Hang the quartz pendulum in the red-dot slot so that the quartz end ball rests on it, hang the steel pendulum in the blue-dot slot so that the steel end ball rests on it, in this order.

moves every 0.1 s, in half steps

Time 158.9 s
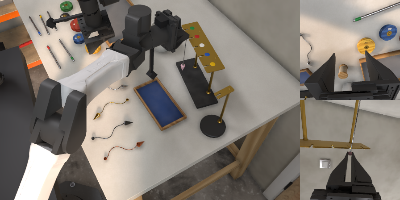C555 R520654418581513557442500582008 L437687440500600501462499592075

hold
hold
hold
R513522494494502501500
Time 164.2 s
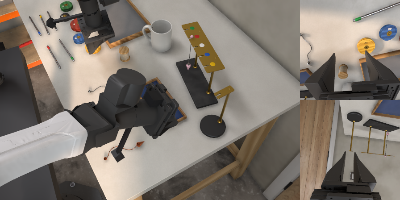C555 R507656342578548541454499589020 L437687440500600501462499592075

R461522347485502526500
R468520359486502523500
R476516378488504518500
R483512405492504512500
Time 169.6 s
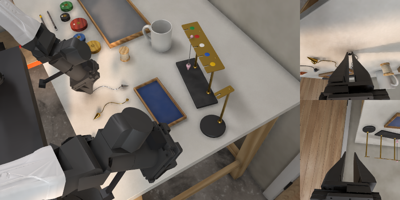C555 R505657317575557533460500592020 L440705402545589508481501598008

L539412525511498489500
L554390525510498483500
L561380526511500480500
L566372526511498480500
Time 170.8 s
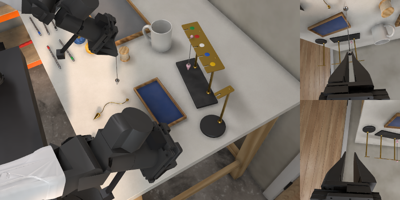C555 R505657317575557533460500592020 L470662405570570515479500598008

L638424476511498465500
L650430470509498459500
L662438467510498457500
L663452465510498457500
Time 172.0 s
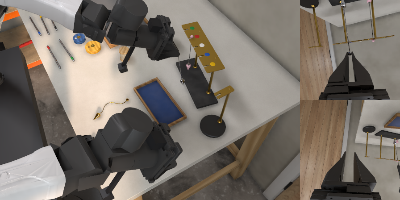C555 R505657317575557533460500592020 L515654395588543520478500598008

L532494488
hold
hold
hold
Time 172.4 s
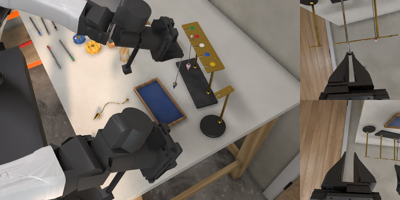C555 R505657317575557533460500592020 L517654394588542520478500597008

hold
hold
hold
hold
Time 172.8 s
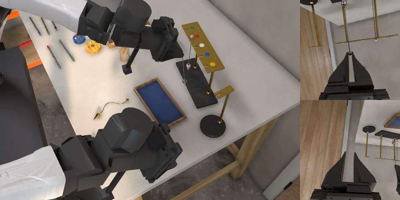C555 R505657317575557533460500592020 L517654394589542520478500597008

hold
hold
hold
hold
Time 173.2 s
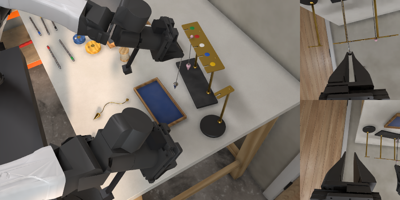C555 R505657317575557533460500592020 L517654394589542520478500597008

hold
hold
hold
hold
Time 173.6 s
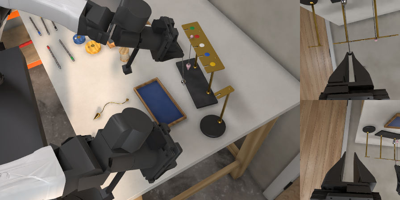C555 R505657317575557533460500592020 L517654394589542520478500597008

hold
hold
hold
hold
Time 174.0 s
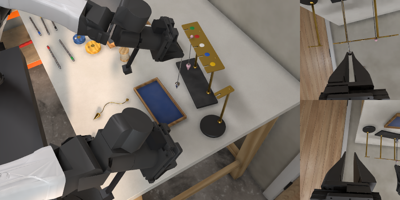C555 R505657317575557533460500592020 L517654394589542520478500597008

hold
hold
hold
hold
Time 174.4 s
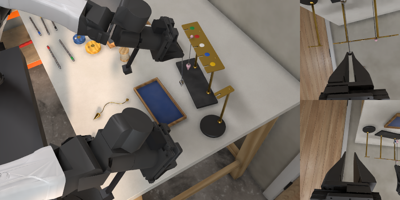C555 R505657317575557533460500592020 L517654394589542520478500597008

hold
hold
hold
hold
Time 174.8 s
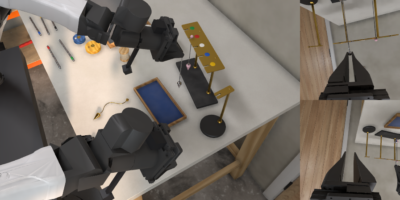C555 R505657317575557533460500592020 L517654394589542520478500597008

hold
hold
hold
hold
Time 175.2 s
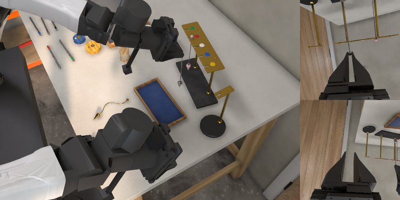C555 R505657317575557533460500592020 L517654394589542520478500597008

hold
hold
hold
hold
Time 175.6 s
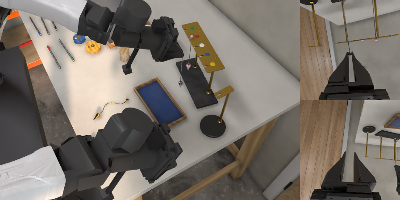C555 R505657317575557533460500592020 L517654394589542520478500597008

hold
hold
hold
hold
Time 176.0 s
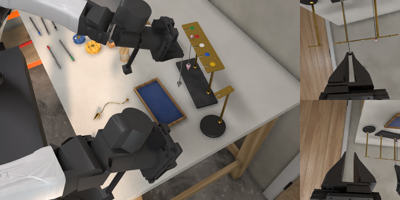C555 R505657317575557533460500592020 L517654394589542520478500597008

hold
L515494494
hold
hold
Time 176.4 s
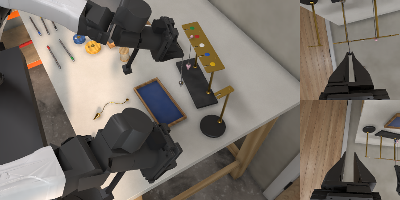C555 R505657317575557533460500592020 L517654394589542520478500597008

hold
hold
hold
hold
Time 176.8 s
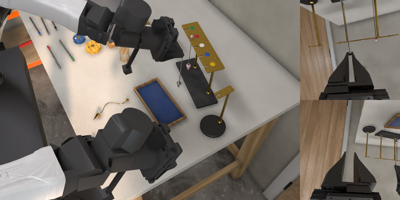C555 R505657317575557533460500592020 L517654394589542520478500597008

hold
L514504503502502499500
L513512510502502504500
L519518514500502504500
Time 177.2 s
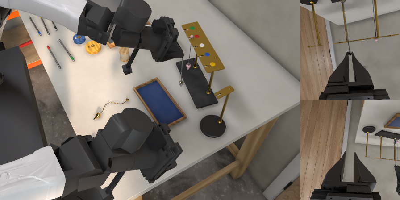C555 R505657317575557533460500592020 L517654394589542520478500597008

L526522515
L532528514
L537534521499502507500
L541536524
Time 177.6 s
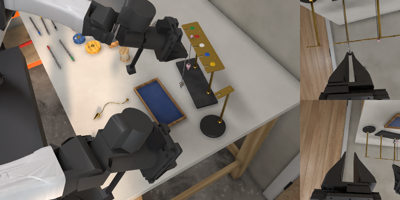C555 R505657317575557533460500592020 L520655395589542520478501598008

L541536526500500504500
L539534525500500504500
L536532524
L530526520
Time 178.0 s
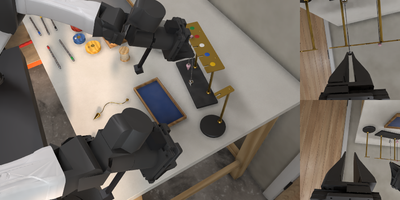C555 R505657317575557533460500592020 L525658398588542520477502597008

L525522518501500502500
hold
hold
L508512508
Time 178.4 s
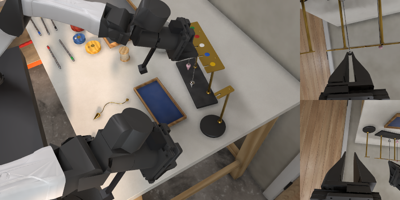C555 R505657317575557533460500592020 L528659400588542520477502597008

hold
hold
hold
hold
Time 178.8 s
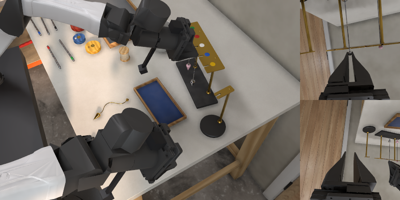C555 R505657317575557533460500592020 L528659400588542520477502597008

hold
hold
hold
hold
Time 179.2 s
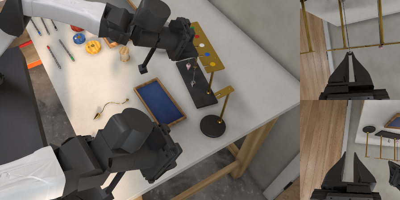C555 R505657317575557533460500592020 L528659400588542520477502597008

hold
hold
hold
hold
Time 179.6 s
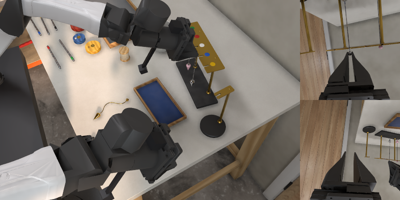C555 R505657317575557533460500592020 L528659400588542520477502597008

hold
hold
hold
hold
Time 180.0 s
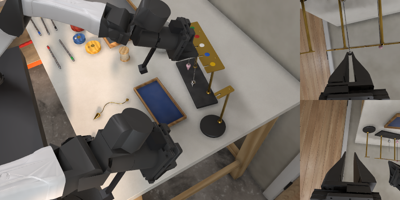C555 R505657317575557533460500592020 L528659400588542520477502597008

hold
hold
hold
hold
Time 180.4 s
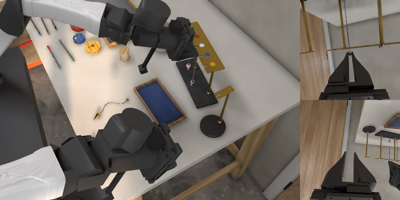C555 R505657317575557533460500592020 L528659400588542520477502597008

hold
hold
hold
hold
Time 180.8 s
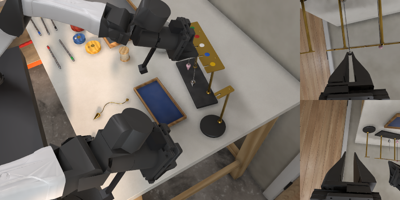C555 R505657317575557533460500592020 L528659400588542520477502597008

L508516508502502504500
L509520507500502504500
L515522509
L518526512
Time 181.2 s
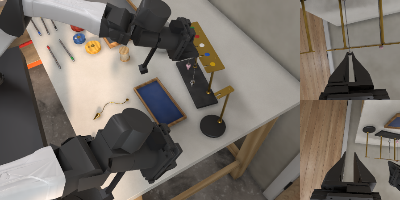C555 R505657317575557533460500592020 L528659399588542520477502597008

L521526513
L522526515
L519522514
L516518513502500504500
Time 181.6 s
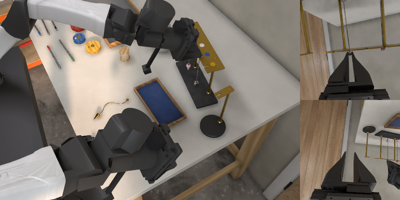C555 R505657317575557533460500592020 L531660400588542520477503597008

L513516510
hold
hold
hold
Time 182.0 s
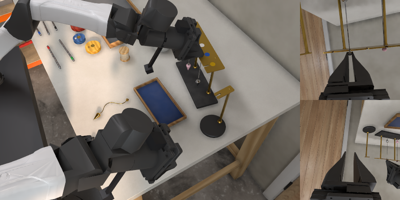C555 R505657317575557533460500592020 L532660401589542520477503597008

hold
hold
hold
L503516507
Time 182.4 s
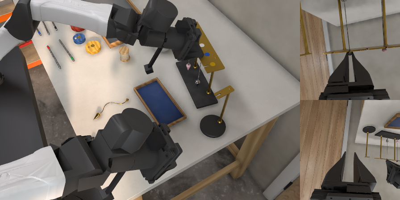C555 R505657317575557533460500592020 L532660401588542520477503597008

hold
hold
hold
hold
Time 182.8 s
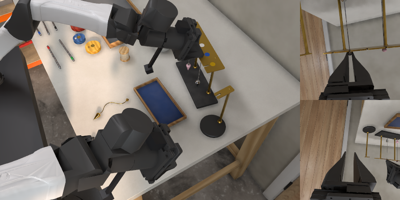C555 R505657317575557533460500592020 L532660401588542520477503597008

hold
L503516507502502504512
hold
hold
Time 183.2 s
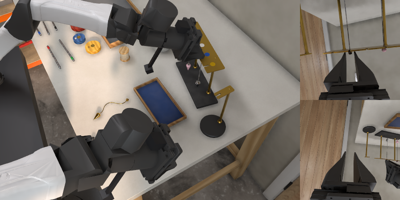C555 R505657317575557533460500592020 L532660401588542520477503597020

L500492500498500496500
L495454489496498486500
L480432483497496482500
L460424478496496480500
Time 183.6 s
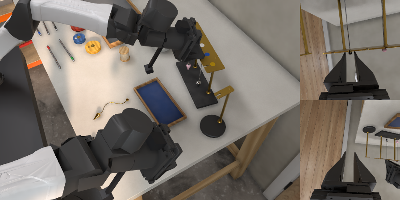C555 R505657317575557533460500592020 L532660400589541520477503597020

L432416479
L414410472496496485500
L407410470496498486500
L405416471497498488500
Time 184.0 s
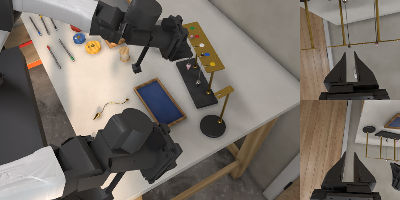C555 R505657317575557533460500592020 L521655398589541520477504597020

L415432475496498491500
L431452482498498494500
L452468486
L470480491
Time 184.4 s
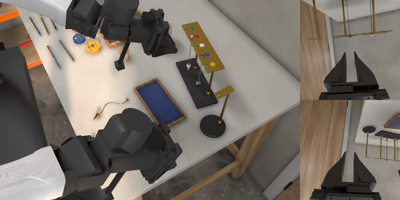C555 R505657317575557533460500592020 L512648395590539519477504597020

hold
hold
hold
hold
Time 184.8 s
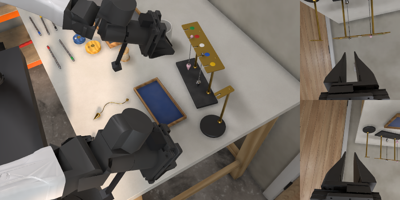C555 R505657317575557533460500592020 L510649395589540520477504597020

hold
hold
hold
hold
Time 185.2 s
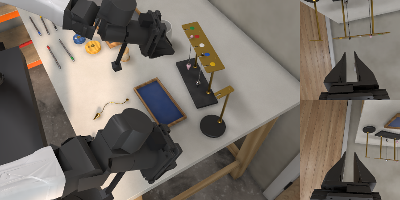C555 R505657317575557533460500592020 L510649395589540520477504597020

hold
hold
hold
hold
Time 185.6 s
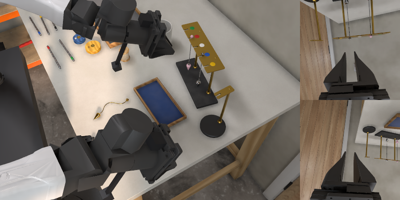C555 R505657317575557533460500592020 L510649395589540520477504597020

hold
hold
hold
hold
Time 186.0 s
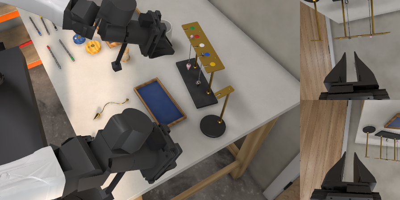C555 R505657317575557533460500592020 L510649395589540520477504597020

hold
hold
hold
hold
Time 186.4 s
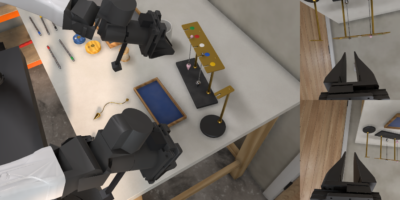C555 R505657317575557533460500592020 L510649395589540520477504597020

hold
hold
hold
hold
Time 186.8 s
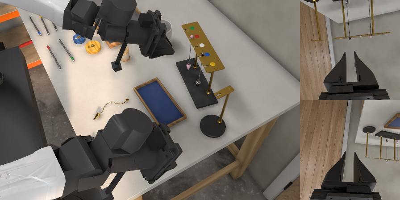C555 R505657317575557533460500592020 L510649395589540520477504597020

done
